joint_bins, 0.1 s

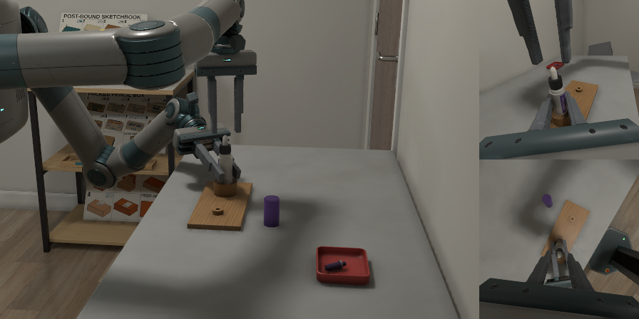R joints 94 14 -82 92 -87 99 155, 600 3 950, 1 -1 -100, -97 -22 0, 41. L joints 19 15 -20 119 53 -64 158, 605 -6 844, 49 -80 -34, -85 -52 0, 30. Torso joints 610. Base. Camera 677 -1363 1312, -3 95 -31, 100 4 0

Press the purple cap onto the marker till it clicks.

132 130 120 129 123 128 97 91 128 128 128 128 128 128 127 0 129 128 128 128
